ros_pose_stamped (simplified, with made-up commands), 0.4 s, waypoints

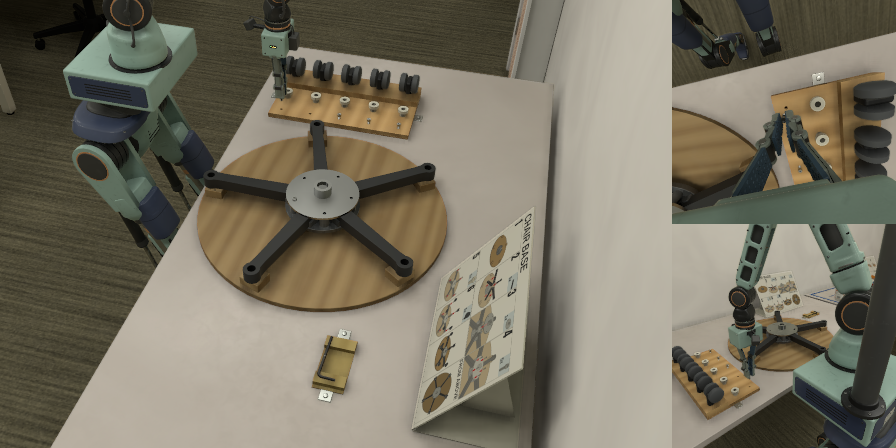R 328 155 68, 0 0 -100, -5 100 0, 8. Base. Camera 848 -1335 1116, -17 69 -70, 97 25 1
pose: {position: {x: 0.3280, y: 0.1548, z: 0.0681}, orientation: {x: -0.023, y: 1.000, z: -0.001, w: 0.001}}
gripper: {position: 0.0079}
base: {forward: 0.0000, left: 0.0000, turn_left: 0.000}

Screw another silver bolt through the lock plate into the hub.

pose: {position: {x: 0.3588, y: 0.0924, z: 0.1167}, orientation: {x: -0.240, y: 0.971, z: -0.002, w: 0.000}}
gripper: {position: 0.0000}
base: {forward: 0.0001, left: 0.0000, turn_left: 0.000}
